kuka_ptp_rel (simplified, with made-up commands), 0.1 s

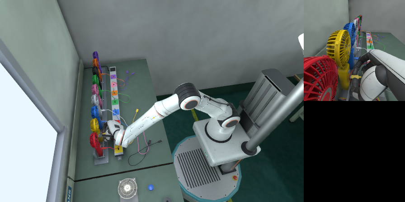R joints 2 43 91 123 -54 -1, 783 -184 62, 55 -13 -83, -20 -98 2, 0, tips 22 55 153, 31 81 156, 9 64 89, -15 62 79, -32 59 72. Torso joints 479. Base. Camera 615 476 1137, -15 -62 -77, -97 25 -1

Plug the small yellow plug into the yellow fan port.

; hold
